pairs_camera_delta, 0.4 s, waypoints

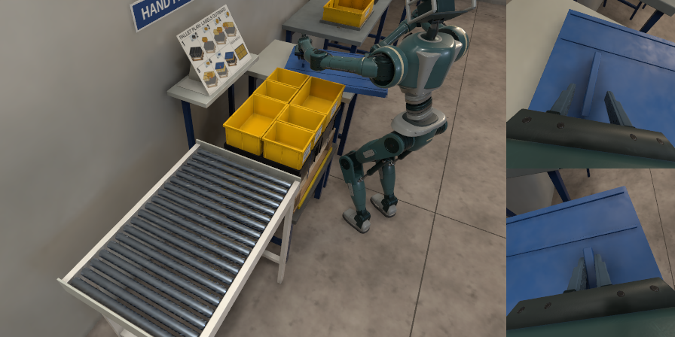R 722 -631 2149, 17 10 98, 96 20 -19, 16. L 317 -679 2150, 15 10 98, 97 17 -17, 55. Base. Camera 1923, 1 -70 -71

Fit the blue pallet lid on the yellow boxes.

R: position x=-1 y=-1 z=-2 rotation rx=+0.1 ry=-0.5 rz=-0.6 grip=-16 | L: position x=+0 y=+22 z=+23 rotation rx=+0.6 ry=-0.2 rz=+0.8 | base forward=+0 left=+0 turn_left=+0.0
